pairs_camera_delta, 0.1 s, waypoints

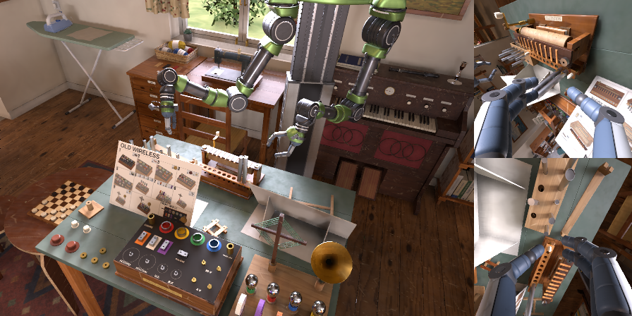R -309 -137 1481, -2 74 68, 1 -68 74, 27, tips 0 -22 145, 12 21 147, -12 21 147. L 170 -42 1455, -79 50 36, 56 83 6, 44, tips 0 31 145, 12 -31 147, -12 -30 147. Base. Camera 1133, 3 -77 -64

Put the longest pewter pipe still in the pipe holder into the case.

R: position x=-92 y=-7 z=+42 rotation rx=+0.9 ry=-1.0 rz=-0.6 grip=+1 thumb thumb_x=+0 thumb_y=-1 thumb_z=+0 index index_x=+0 index_y=+0 index_z=+0 middle middle_x=+0 middle_y=+0 middle_z=+0 | L: position x=+0 y=+0 z=+0 rotation rx=+0.1 ry=+0.0 rz=+0.4 grip=-1 thumb thumb_x=+0 thumb_y=-1 thumb_z=+0 index index_x=+0 index_y=+1 index_z=+0 middle middle_x=+0 middle_y=-1 middle_z=+0 | base forward=+0 left=+0 turn_left=+0.0
